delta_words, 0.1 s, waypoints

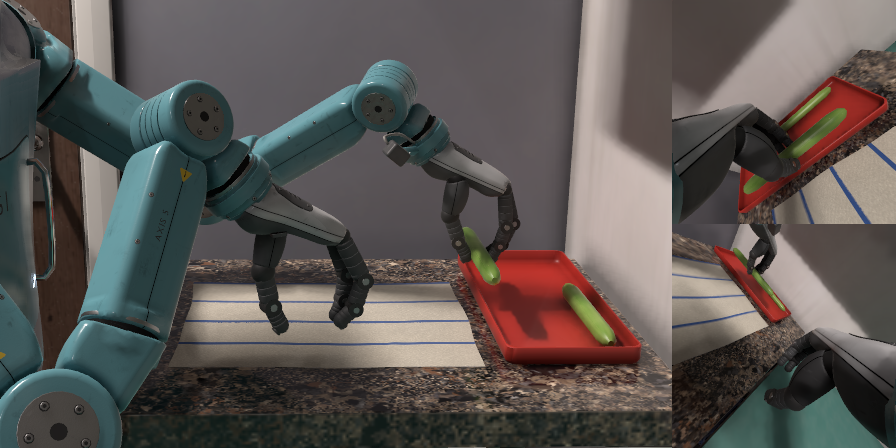R -22 345 919, 6 100 2, 96 -7 28, 41, tips 15 19 124, 21 75 125, 4 74 125. L 180 366 1203, 8 100 1, -99 8 -7, 16, tips 15 -29 124, 21 -60 125, 4 -61 125. Base. Camera 518, 0 27 96, 100 -1 0

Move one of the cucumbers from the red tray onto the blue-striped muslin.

R right 0 tipaway 0 open 1t500500500i500500500m500501500 L left 101 up 6 near 16 tipaway 0 close 14t501487496i499508497m500504498 B500500500
